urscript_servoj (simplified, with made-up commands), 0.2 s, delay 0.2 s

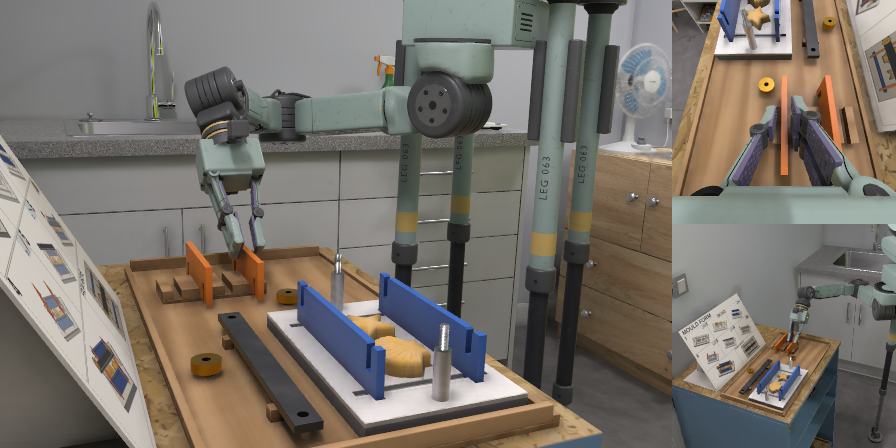R joints 94 82 -83 124 -71 62 -32, 653 -74 873, 37 59 -72, 84 -55 -1, 18. Torso joints 619. Base. Camera 1311 523 1095, -80 -56 -22, -57 82 2
servoj([1.6476, 1.4239, -1.4554, 2.1647, -1.2423, 1.0778, -0.5525])
rq_move(217)
set_torso([0.619])
set_base([0.000, 0.000, 0.0000])

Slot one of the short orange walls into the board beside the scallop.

servoj([1.6519, 1.4114, -1.4806, 2.1666, -1.2640, 1.0656, -0.5607])
set_base([0.000, 0.000, -0.0002])
